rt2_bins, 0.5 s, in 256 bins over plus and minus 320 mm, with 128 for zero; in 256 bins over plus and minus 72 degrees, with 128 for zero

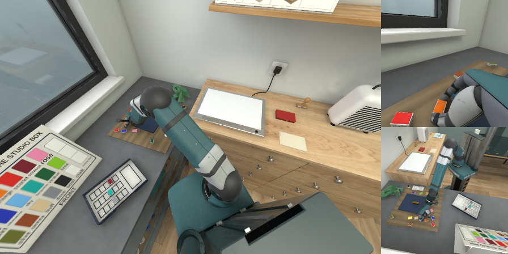R 659 358 22, 12 60 -79, 98 -19 0, 15, tips 16 27 124, 15 69 126, 7 44 73. Base. Camera 7 146 710, 54 -22 -81, -37 -93 0

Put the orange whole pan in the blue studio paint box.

0 128 128 135 128 128 128 255 128 129 128 128 126 128 128 128 127 128 128 128
